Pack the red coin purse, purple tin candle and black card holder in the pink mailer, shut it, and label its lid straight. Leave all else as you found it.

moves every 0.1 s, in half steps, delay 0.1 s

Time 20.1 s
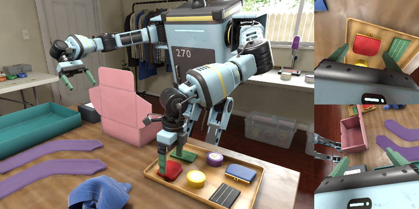C521 R417567489558569457441499419110e429528576 L511611401500600500554500584100e579528427

L500524502
L500532502e491510504
L500532500
L502528500
L500516500
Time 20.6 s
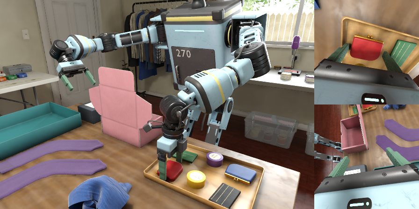C521 R417567489558569457441500419110e429528576 L511617402500600500554500584100e577531428

L500506500500502500500
R500500500502500500500
hold
hold
L500502500498500500460
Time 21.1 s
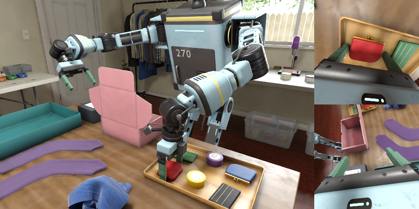C521 R417567489558570458441500419110e429528575 L511619402500600501555499584100e576532429

L500500500498500500460
L500498498498500500460
L500498498500500500460
L500496500500500502490
R500500500 L500490502500498502490
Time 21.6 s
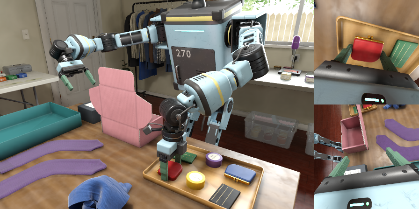C521 R417567489558570458441500419110e429528575 L512619402501600500555500584079e576532429

L501470504500494500490
L501450512500490500490
L502442534500480500500
L506446556500470500500
L511454576502464500500e530460488
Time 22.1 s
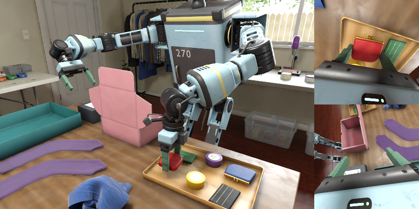C521 R417567489558570458441500419110e429528575 L512610405500600500547500588078e581526426

L512462588502462500500
L511466592502462500500
L511468594501462498500
L510464590502460500500
L508466589502460500500
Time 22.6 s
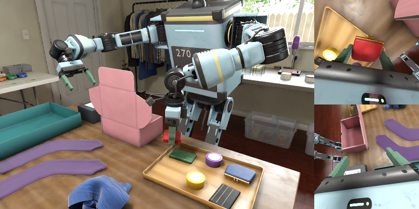C521 R417567489558570458441500419110e429528575 L515599428500600499515501599078e587518424

L492472584504462499500e480482503
L472482579502462500500e455488509
L449492568502462500500e436498516
L431498563502462500500e421506524
L422502559502462500500e415510530
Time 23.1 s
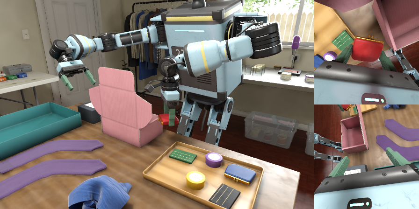C521 R417567489558570458441500419110e429528575 L510593449500600500479500598078e580515426

L422502559500462500500e416510535
L422502559500462500500e418512541
L422502559500462500500e421510547
L422504559502462501500e422512550
L420502559500462502500
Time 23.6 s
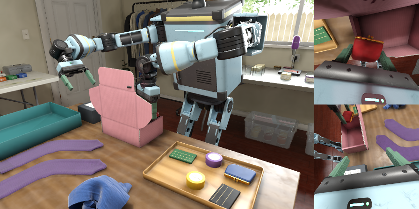C521 R417567489558570458441500419110e429528575 L489594465501600500447501585078e557517436

L422502559500462500500
L427502555500464500500
L443500543500472502500
L462500528500482502500
L481500513500490500500
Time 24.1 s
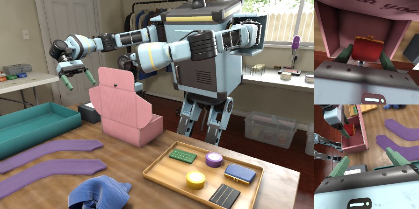C521 R417567489558570458441500419110e429528575 L470594479500600500422500563078e539521451

hold
hold
hold
L498518499
L496536499500498500500
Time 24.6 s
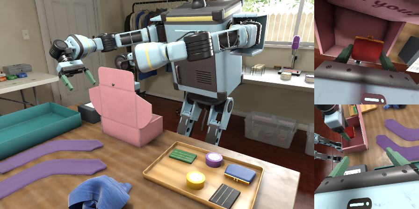C521 R417567489558570458441500419110e429528575 L467594481500600500419500559078e537522454

L498556500e495526512
L500568500e495530514
L500572500
L500568500
L500554498
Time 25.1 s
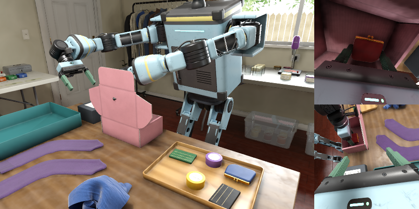C521 R417567489558570458441500419110e429528575 L467611481501600500419500559078e536530457

L500538500
L500522500
L500512500
L500506500
hold
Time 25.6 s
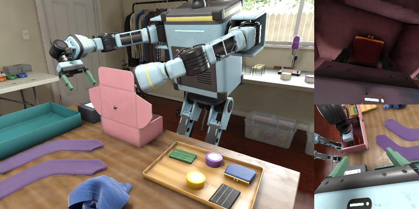C521 R417567489558570458441500419110e429528576 L467619481500600500419500559078e536536460

L500500500
hold
L500500500500500500522
L500498500
hold
hold
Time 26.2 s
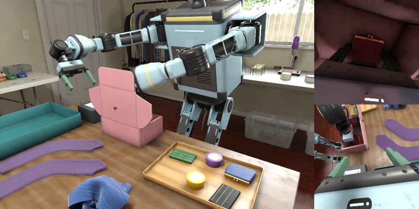C521 R417567489558570458441500419110e429528575 L467619481500600500419500559100e536536460

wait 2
L500494500
L500476500
L500454500
L500426500e503452479
L506410499e508440473
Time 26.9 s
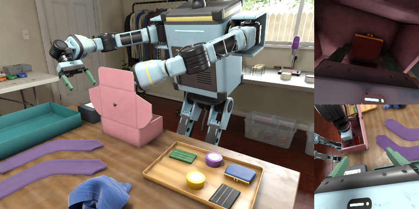C521 R417567489558570458441500419110e429528575 L467614481500600500419500559100e536533459

L521416486500502500500
L541438473500506500500
L565464453500510500500
L580482441500512500500e573476428
L589492436500514500500e580480431
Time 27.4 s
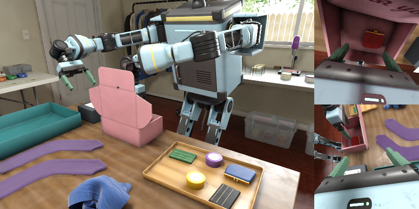C521 R417567489558570458441500419110e429528575 L475595475500600500421500562100e544521446

L591496436500514498500e585482437
L591496436500514498500e589486445
L591494436500514500500e593486450
L591498436500514500500e597488457
L589502435500514498500e595492466
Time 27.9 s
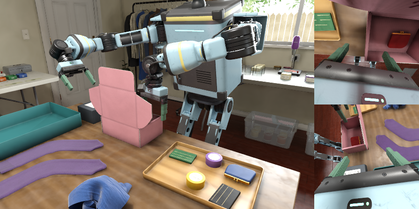C521 R417567489558570458441500419110e429528575 L499593458499600500430500571100e568516430

L586506431500514498500e594496472
L584516432500512498500e592502479
L581522426500512500500e591504484
L578524425500514500500e586504491
L581530428500514498500e583508496
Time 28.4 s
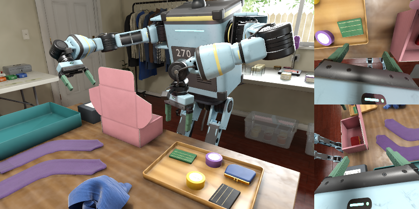C521 R417567489558570457441500419110e429528575 L522596440500600500440500580100e593515423

L579524427498514500500e579506501
L581528428500514500500e575508504
L577528429500512500500e568508508
L565532438498510500500e551508508
L550534452498508500500
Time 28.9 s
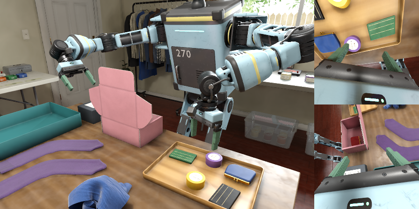C521 R417567489558570458441500419110e429528575 L543604421500600501450499587100e614517423

L528534472500506498500
L512526489
L501516498
L500508500
hold
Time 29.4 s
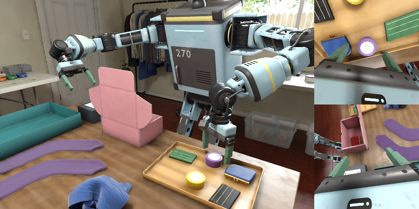C521 R417567489558570458441500419110e429528575 L551611414500600500454500589100e618520424

hold
hold
L493498498500498500472
L488498495
L491498496500498500500
hold
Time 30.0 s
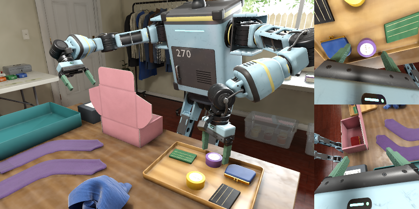C521 R417567489558570458441500419110e429528575 L549611413500600500454500589084e617520424

L500500500
hold
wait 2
L502506500
L502512500
L502520501
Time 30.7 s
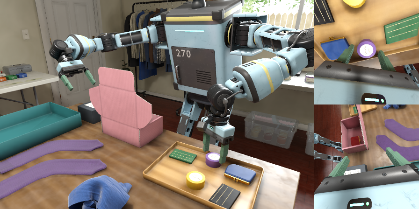C521 R417567489558570458441500419110e429528575 L549612413500600500453500588072e617520424

L500524500
L500524500
L500520500
L500512500
hold
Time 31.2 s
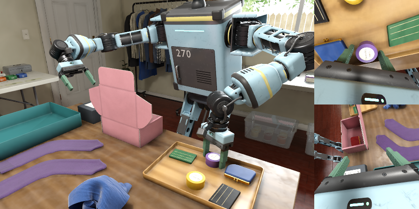C521 R417567489558570458441500419110e429528575 L549618413500600500453500588072e615523424

hold
hold
L500500500500500500460
L500498500500500500460
L500498500500500500460
L500498500500500500490
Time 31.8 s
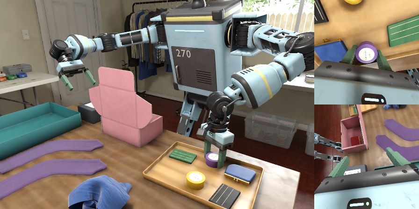C521 R417567489558570458441500419110e429528575 L549618413500600500453500588057e615523424

L500500500500500500490
L500498500500500500490
hold
L500494500
L499482502
L493458506500502500500
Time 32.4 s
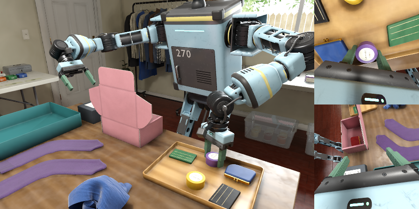C521 R417567489558570458441500419110e429528575 L549617413500600500453500588056e615523424

L478444520500506500500e497472497
L458444539500510500500e478474495
L440452556500514500500e457482494
L428460567500514500500e441486494
L423468573502514500500e429490495
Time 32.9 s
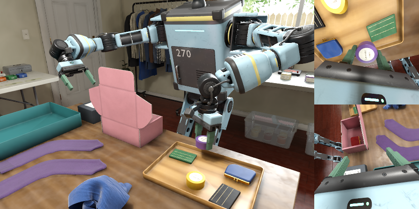C521 R417567489558570457441500419110e429528575 L539603423500600500461500592056e612518423

L421468573502514500500e423490499
L421466573500516500500e420488503
L422468575500516500500e417488506
L421472571500514500500e414490511
L416478568500514500500e410496518
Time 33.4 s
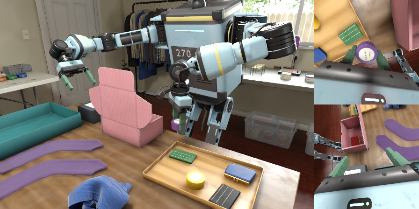C521 R417567489558570458441500419110e429528575 L519595442500600500474500596056e591514423

L413484565500514502500e407498525
L410496562502514501500e405506532
L407502558500514500500e405512540
L405502557500516500500e407512548
L419504549500514502500e421512547
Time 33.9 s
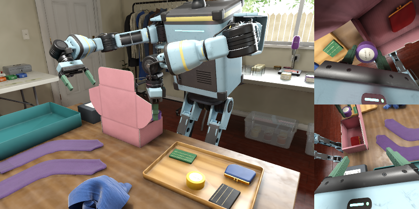C521 R417567489558570458441500419110e429528575 L494593459500600500486500599056e566515431

L443506537500508502500e445510534
L466500519499504502500
L485500508
hold
hold
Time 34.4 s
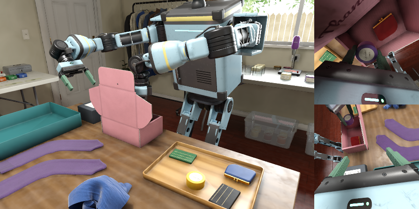C521 R417567489558570458441500419110e429528575 L483594466500600500492500600056e553517439

hold
L500518498
L498536499
L498556499
L498568499
L498574500
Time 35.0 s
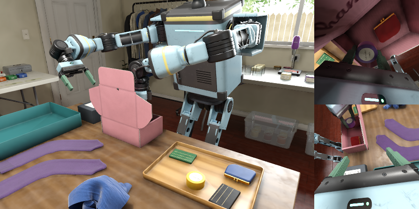C521 R417567489558570458441500419110e429528575 L483600465500600500492500600056e552521440

L498568500500500500500
L500552500e493524512
L500536500
L500520498
L502514500
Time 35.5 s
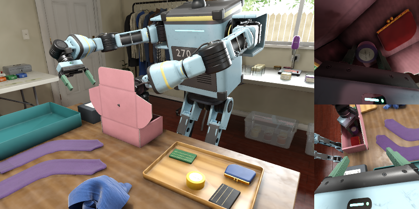C521 R417567489558570458441500419110e429528575 L483616465500600500492500600056e550530443

hold
L500502500
hold
hold
L500498500500500500512
hold
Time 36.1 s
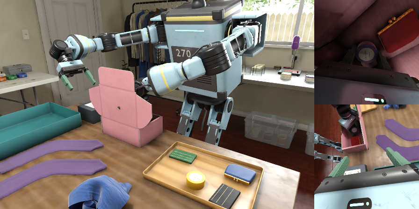C521 R417567489558570458441500419110e429528575 L483618465500600500492500600056e550531443

hold
hold
hold
L500498500
L500494500
L500478500
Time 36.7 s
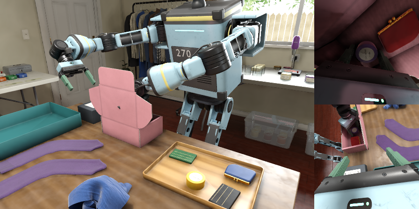C521 R417567489558570458441500419110e429528575 L483618465500600500492500600068e550531443

L500456500
L500428500
L506412499
L522420488500496500500e526446473
L543438475500490500500
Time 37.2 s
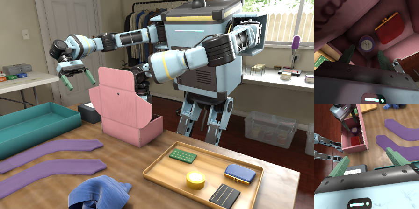C521 R417567489558570458441500419110e429528575 L484601465499600500492500600068e552524440

L566462461501486498500
L584480450502482500500
L591492444500480500500e592482454
L588494441500480500500e592482463
L578498433500480498500e586492472
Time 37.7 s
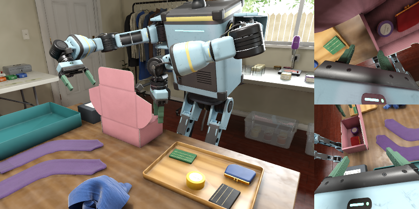C521 R417567489558570458441500419110e429528575 L503594453499600500477500597068e571515429

L568504419500478498500e581498478
L558512411502478500500e570502485
L550516403500480500500
L546514402500480500500
L546518404500480498500
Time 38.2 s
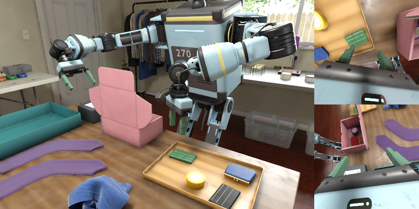C521 R417567489558570457441500419110e429528575 L520596430500600500459500591068e592515423

L548516402500480500500
L546516404500480500500e535504500
L548516402498478500500e529504499
L548514402498480500500e520506499
L548516403500480500500
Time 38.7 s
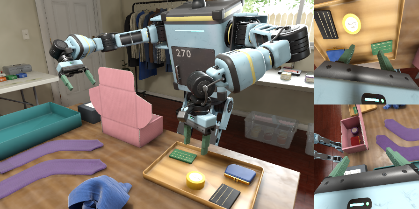C521 R417567489558570458441500419110e429528575 L533600404500600500442500581068e602517423

L546512404498480500500
L548516403498480499500
L547518406500480500500
L538524420500482500500
L528528439498486500500
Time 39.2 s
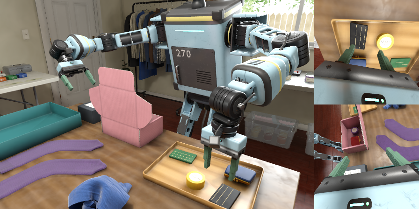C521 R417567489558570458441500419110e429528575 L545605379500600501428499569068e603522423

L516528465
L507524486
L501516498e490502500
L498508500
L498502500
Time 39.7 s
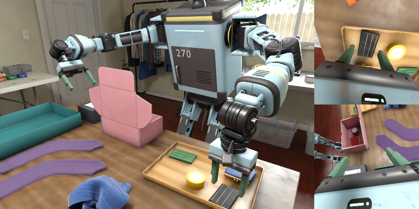C521 R417567489558570458441500419110e429528575 L548611372500600500425500566068e599526423

hold
hold
hold
L498506500
L496516501
L496526501
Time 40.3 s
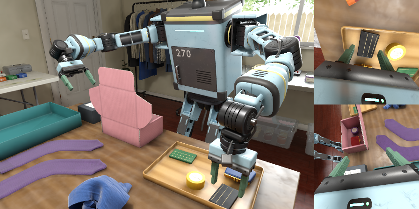C521 R417567489558570458441500419110e429528575 L548611373500600500425500566068e598526423

L498530500500498500500
L498532500
L498528500
L500518500
hold
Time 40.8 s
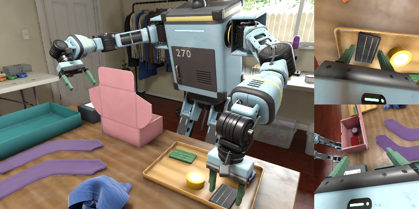C521 R417567489558570458441500419110e429528575 L547619373500600500424500565068e595531425

hold
hold
L500502500500500500460
L500500500500502500460
L498498500500502500460
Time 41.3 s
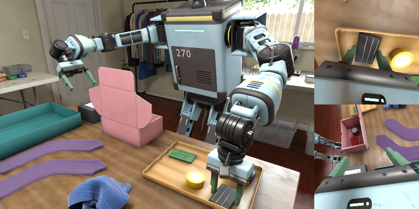C521 R417567489558570458441500419110e429528575 L548619373500600500424501565057e595532425

L498498500500500500490
L500496500500500502490
L500490502500500502490
L499472504
L493452512
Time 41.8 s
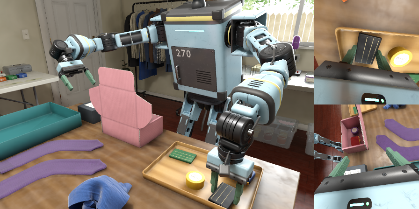C521 R417567489558570458441500419110e429528575 L547618373500600500425500566057e596531424

L482448535
L470456561502498500500e525460494
L462468580e517466496
L456474589e510474498
L453480594502498500500e501480498
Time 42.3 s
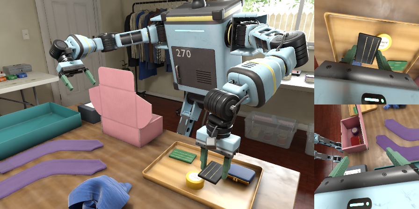C521 R417567489558570458441500419110e429528575 L540606387500600500424500565057e602522423

L454482596e493484498
L452482598e487486499
L451476595e480486501
L453480594502498500500e471488501
L453480594e466490502
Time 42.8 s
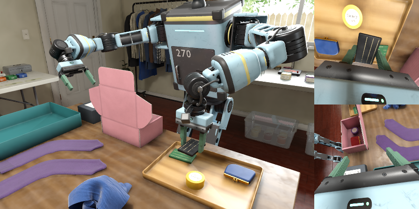C521 R417567489558570458441500419110e429528575 L528601413500600500423500564057e600517423

L454482596502498500500e459490502
L452480597
L454482596
L451478593500498500500
L446484588e434492515
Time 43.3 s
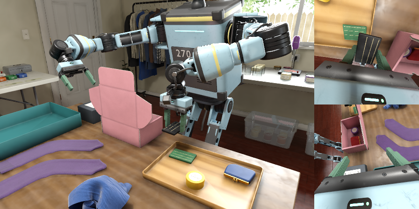C521 R417567489558570458441500419110e429528576 L515595438500600500422500563057e589515423

L438490583e423496521
L428496574502498500500e417502529
L420500567e412508536
L415502564e409512541
L413504565e413512548
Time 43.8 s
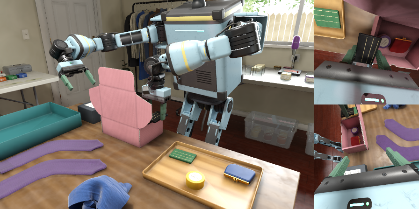C521 R417567489558570458441500419110e429528575 L497594458501600500421500561057e568515430

L413504565500498502500e415514554
L413500563e418512562
L418506562500498500500e424516566
L419500557
L437502547
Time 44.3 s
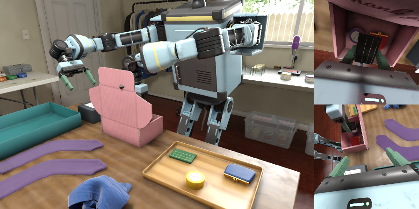C521 R417567489558570458441500419110e429528575 L474595475501600500420500560057e545518446

L458502531
L479502514499498502500
L493500504
hold
hold
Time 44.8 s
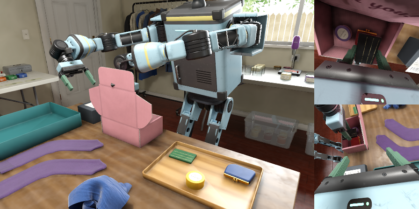C521 R417567489558570458441500419110e429528575 L466595481500600500420500559057e536521455

L503518497
L505540497
L505562497
L503572497500498500500e495538514
L502566500e495534514
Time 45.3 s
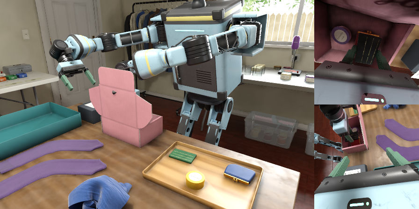C521 R417567489558570458441500419110e429528575 L467605480500600500419500559057e537525456

L500548500e495526512
L500530502
L500516500
L500508500
hold
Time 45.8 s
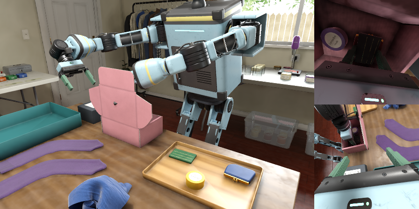C521 R417567489558570458441500419110e429528575 L467614481500600500419500559057e536532458

hold
L500498500500500500535
hold
L500498500
hold
hold
